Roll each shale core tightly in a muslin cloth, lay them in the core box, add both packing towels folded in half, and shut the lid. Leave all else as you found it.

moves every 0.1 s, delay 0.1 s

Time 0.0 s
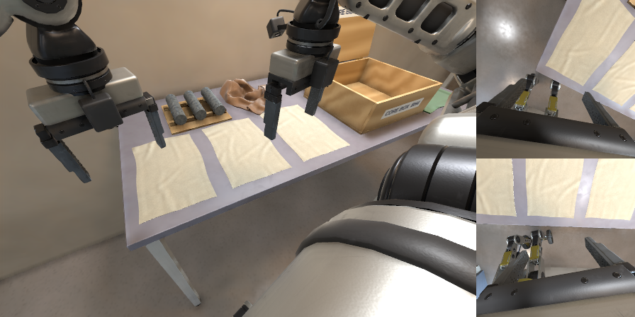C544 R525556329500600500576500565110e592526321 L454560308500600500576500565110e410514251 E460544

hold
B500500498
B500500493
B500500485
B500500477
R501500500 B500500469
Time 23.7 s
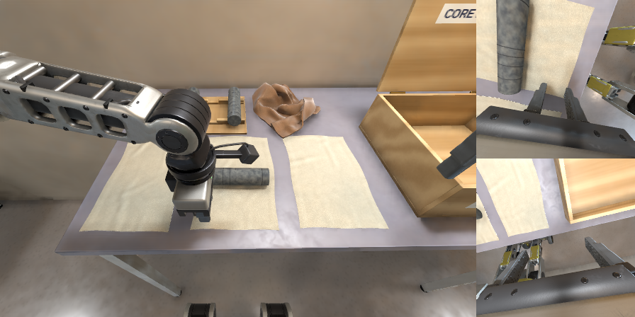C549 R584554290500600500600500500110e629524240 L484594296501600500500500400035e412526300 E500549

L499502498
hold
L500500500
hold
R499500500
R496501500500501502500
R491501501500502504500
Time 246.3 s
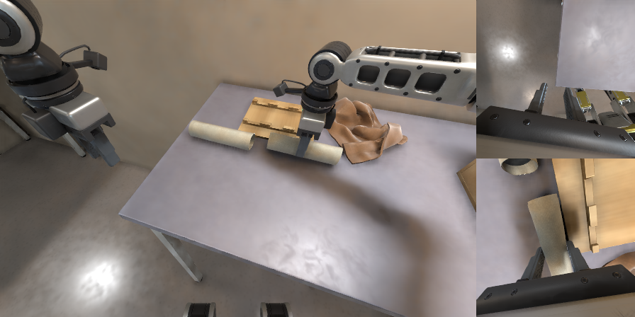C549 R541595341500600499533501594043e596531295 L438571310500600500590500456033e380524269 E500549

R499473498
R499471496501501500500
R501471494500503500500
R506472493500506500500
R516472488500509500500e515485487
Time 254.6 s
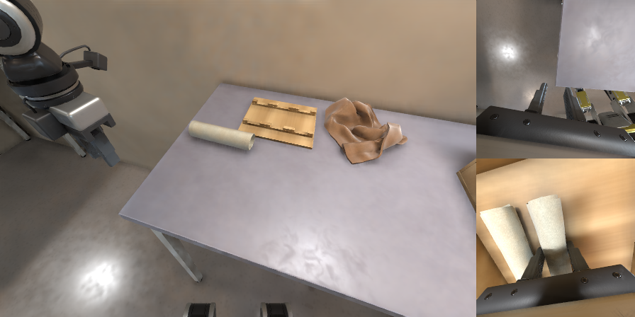C549 R662594276500600500595500469044e627527214 L438571310500600500590500456033e380524269 E500549

R500500500500500500510
R500500500500500500503
hold
hold
R500500500500500500505
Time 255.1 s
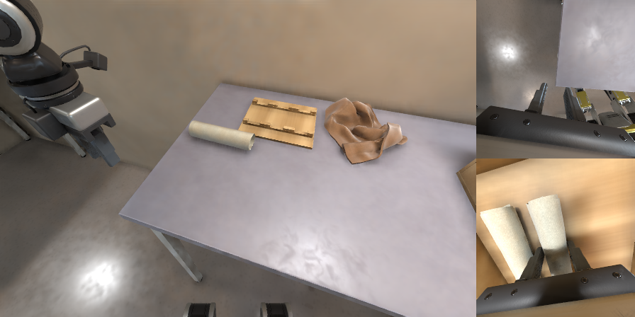C549 R662594276500600500595500469047e627527214 L438571310500600500590500456033e380524269 E500549

hold
hold
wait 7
R500501500
hold
hold
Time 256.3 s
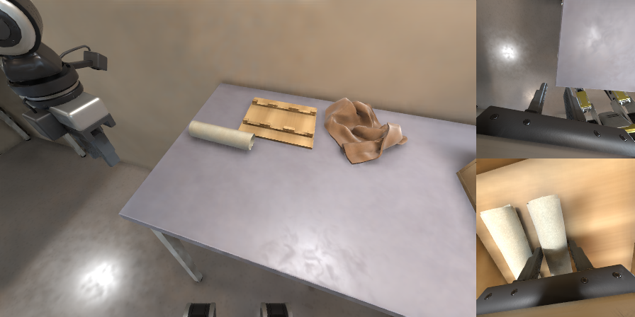C549 R662594276500600500595500469052e627527214 L438571310500600500590500456033e380524269 E500549

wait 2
R499498500
R499494500
R500489499
R500484500
R500480500
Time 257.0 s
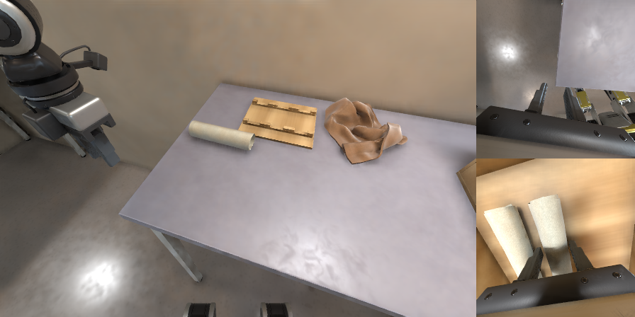C549 R662591276500600500595500469052e627527213 L438571310500600500590500456033e380524269 E500549

R500476500
R499473500500500500504
R498469501
R497466501
R496470501
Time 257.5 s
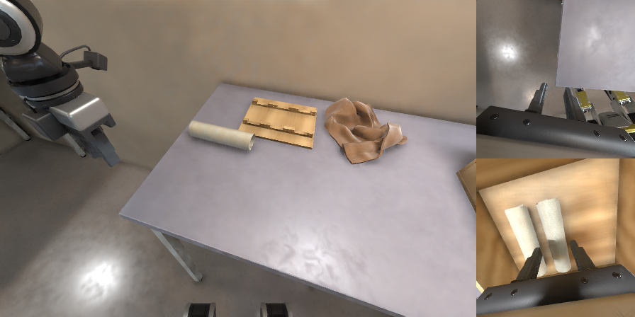C549 R662576276500600501595500469056e627525213 L438571310500600500590500456033e380524269 E500549

R494479502500498500503
R489488505500493500500
R484494508499489500500
R476497512499488500500
R469498516500487500500e502503506
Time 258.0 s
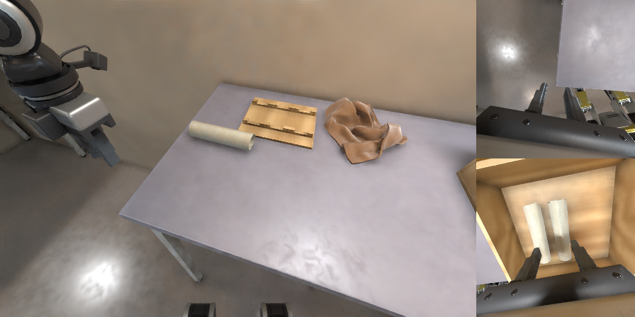C549 R656567279501600500598499480059e627525214 L438571310500600500590500456033e380524269 E500549

R463498519500487501500e502504507
R458498522500488501503e503504511
R454498524500488500500e504505516
R452498525500487500500
R451499525500487501500
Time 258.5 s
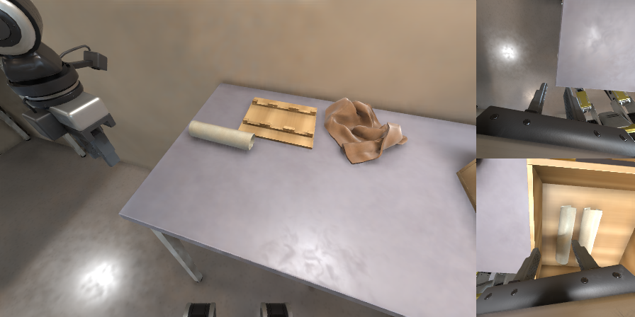C549 R633566290501600500600499503062e629527221 L438571310500600500590500456033e380524269 E500549

R451499525500487501500
R452499524500487500500
R454500523500488500500
R457500521500489501500
R459500519500489501500
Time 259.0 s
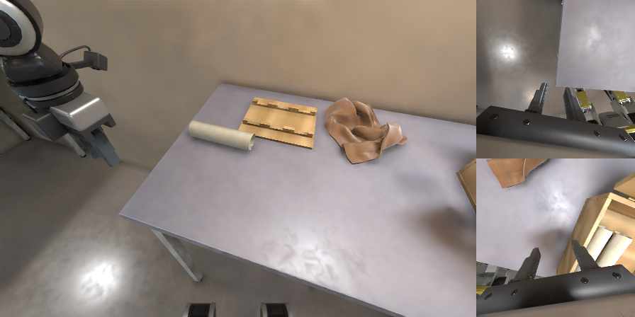C549 R608566303501600500596499527062e630529239 L438571310500600500590500456033e380524269 E500549

R460501519500489500500
R460502519500489500500
R460502518500490501500
R461502518500490501500
R461503518500490500500
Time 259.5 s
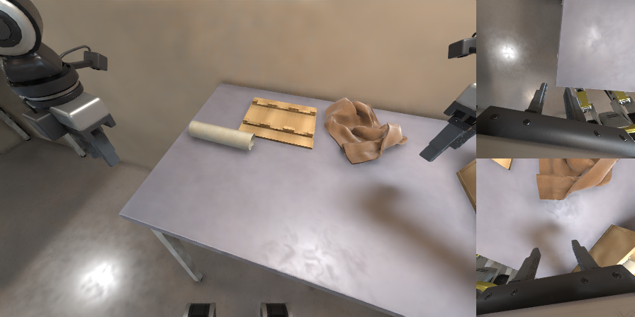C549 R586566313500600500589500545062e625532259 L438571310500600500590500456033e380524269 E500549

R460504519501490500500e485501535
R460504519501490500500
R460503518500490501500
R460504518500489501500
R460505518500489500500
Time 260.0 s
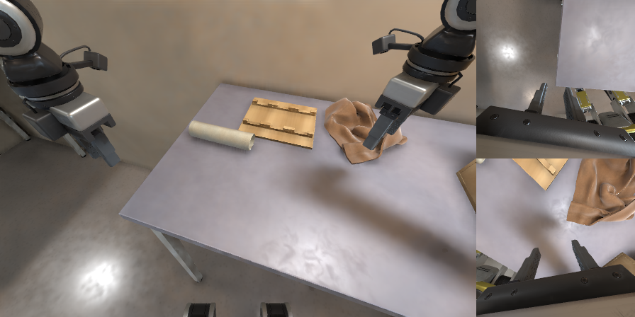C549 R564568323500600500579500561062e614534279 L438571310500600500590500456033e380524269 E500549

R460505517500490500500e474494530
R460505517501490500500e475491526
R461505518501490500500e471496526
R460506518500490500503e469500525
R460505517500490501500
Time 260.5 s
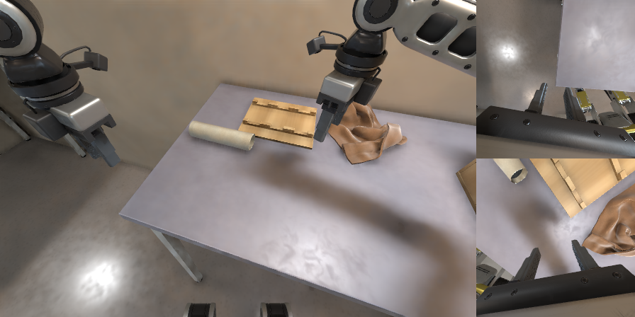C549 R545571332500600500567500574062e602532291 L438571310500600500590500456033e380524269 E500549

R460505517501490501500
R461506517501491500500
R461508516500492500500
R461508516500492500500
R461509516501493500500
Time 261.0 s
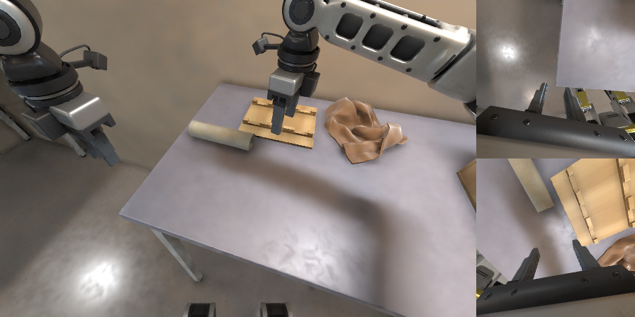C549 R523574341500600500553500585065e583532302 L438570310500600500590500456033e380524269 E500549

R461510516501493500500
R461512516500493501500
R461512517500493501500
R461513516501493500500
R465512514501494500500
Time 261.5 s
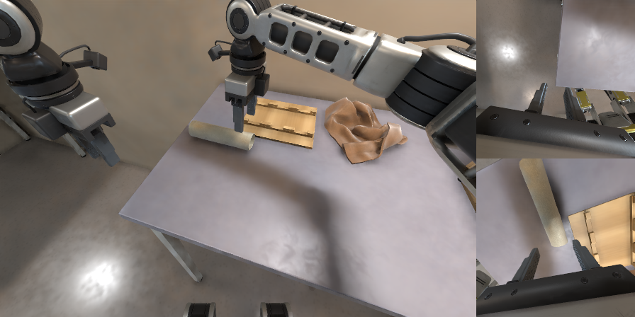C549 R500580350500600499539501592065e554534308 L438571310500600500590500456033e380524269 E500549

R470511512501495500500
R478508510501496500500
R484505506
R492503503
hold
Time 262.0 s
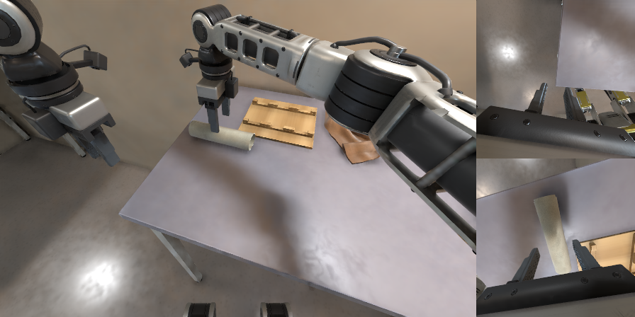C549 R488585355500600500533500594065e540534306 L438571310500600500590500456033e380524269 E500549

hold
hold
R500502500
R500505501
R500508501500499500500
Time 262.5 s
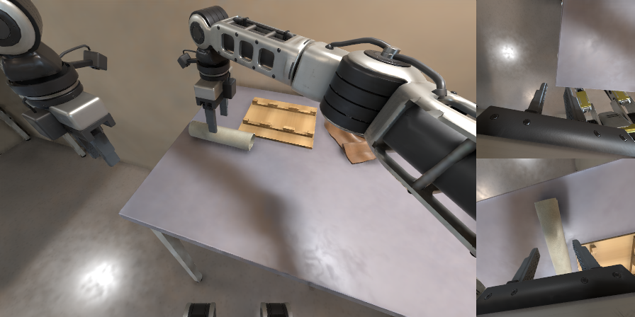C549 R487586355500600500533500594065e539535306 L438571310500600500590500456033e380524269 E500549

R500511500
R500514499
R500515500e501505499
R500514500e499504500
R500512500e500505499
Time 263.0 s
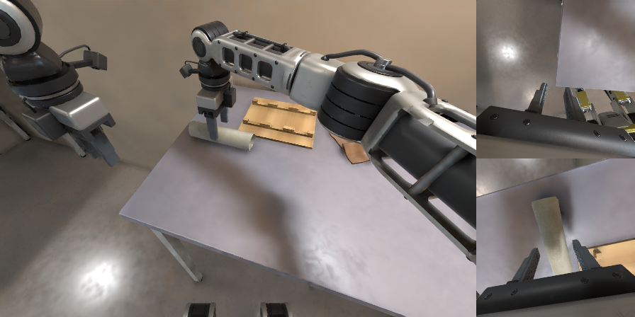C549 R487593356500600500532500595065e539538305 L438571310500600500590500456033e380524269 E500549

R499510500e499504499
R500507500
hold
hold
hold
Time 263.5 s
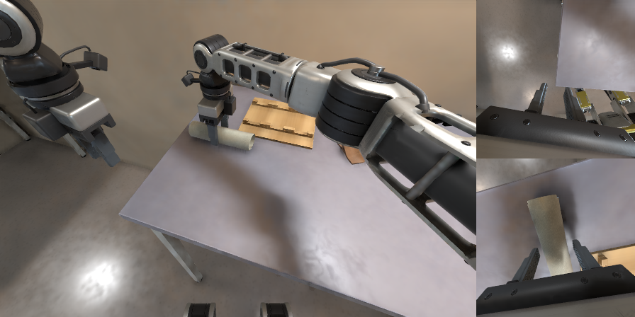C549 R487597355500600500532500595065e539539305 L438571310500600500590500456033e380524269 E500549

R500500500500500500490
hold
hold
hold
R500500500500500500490
hold
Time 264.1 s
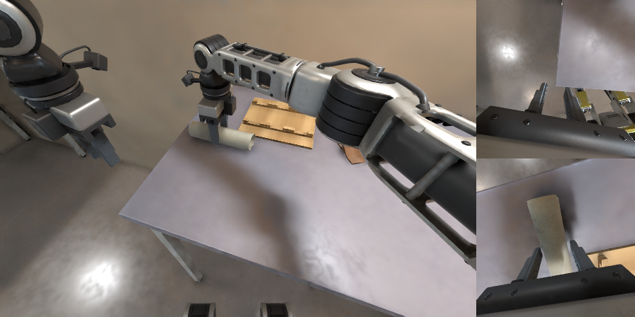C549 R487597355500600500532500595045e539539305 L438571310500600500590500456033e380524269 E500549

hold
hold
R500500500500500500490
hold
hold
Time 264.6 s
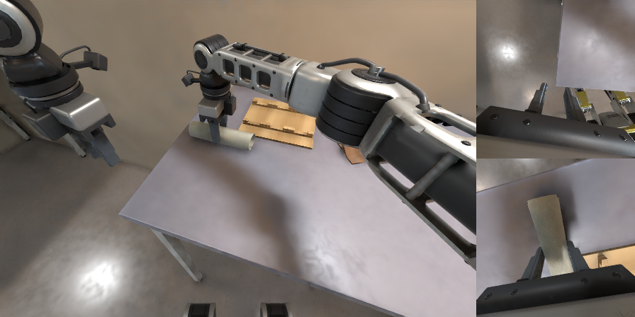C549 R487597355500600500532500595044e539539305 L438571310500600500590500456033e380524269 E500549

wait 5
R500496500
R500491499
R499484498
R500479497
R501474497
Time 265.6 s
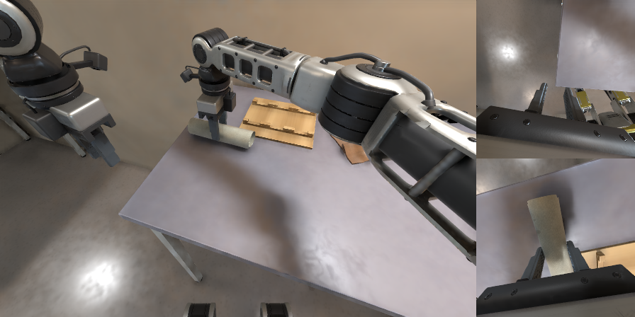C549 R487593355500600500532500595044e539538305 L438571310500600500590500456033e380524269 E500549

R502474496
R502477496500501500500
R504480495500503500500
R510482493500504500500
R517484491500505500500
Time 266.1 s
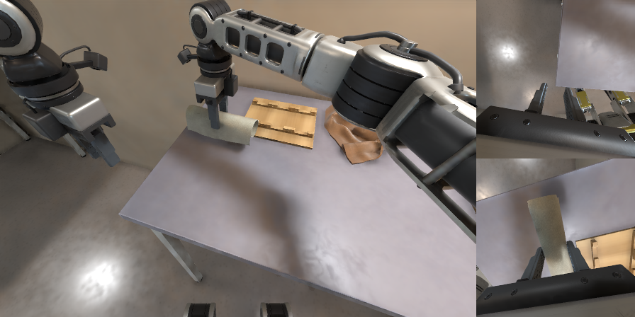C549 R488581352500600500535500594044e543533306 L438571310500600500590500456033e380524269 E500549

R525485489500506500500
R531485487499506500500e539495501
R537486485499506500500e543495499
R542487484500506500500e546497496
R545488483500506500500e548499492
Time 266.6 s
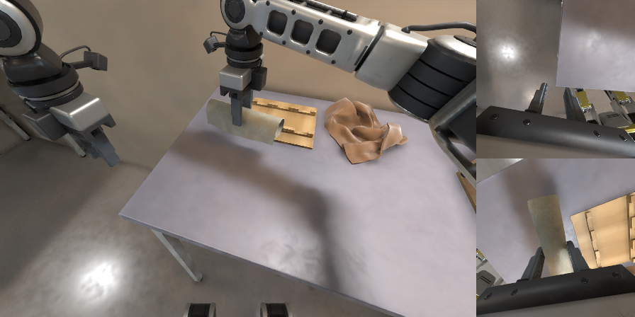C549 R504574346500600500545500590044e562531307 L438571310500600500590500456033e380524269 E500549

R548488481500506499500e547499489
R550489480499506499500e548499484
R551489480499506500500e548498480
R551490480499506500500e548489475
R550490481500506499500e544489473
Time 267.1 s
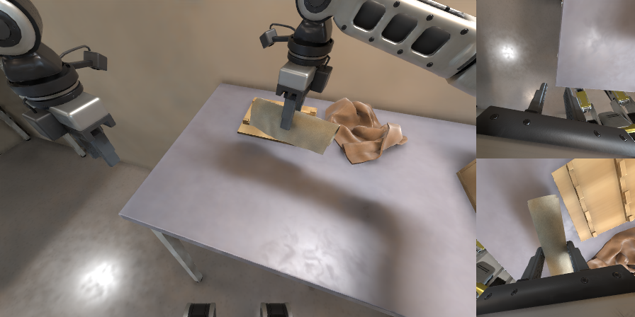C549 R534568335499600500555500583044e594529297 L438571310500600500590500456033e380524269 E500549

R547491481500506499500e540494471
R544492482500507500500e536497470
R542492482499508499500
R540491482499510499500
R539492482500511499500
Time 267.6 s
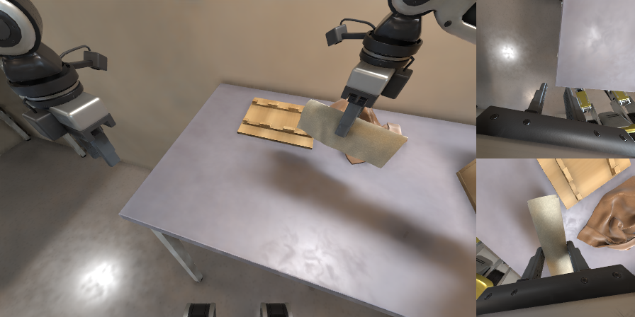C549 R558565325500600500567500574044e612527281 L438571310500600500590500456033e380524269 E500549

R539492482500511499500
R540492481500511499500
R540492480500510499500
R539493480499510499500
R539493480499511499500
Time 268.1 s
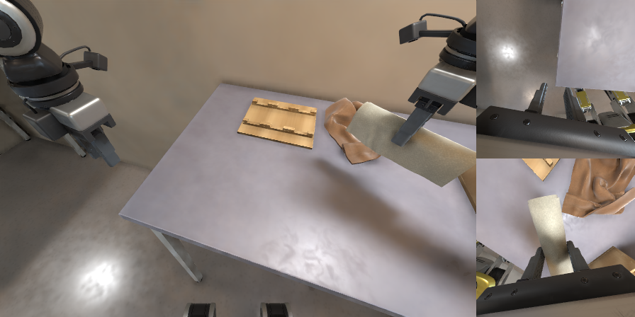C549 R579561314501600500580499560044e624528263 L438571310500600500590500456033e380524269 E500549

R539493480500511499500
R537493481500510499500
R523495488500506499500
hold
R499498500
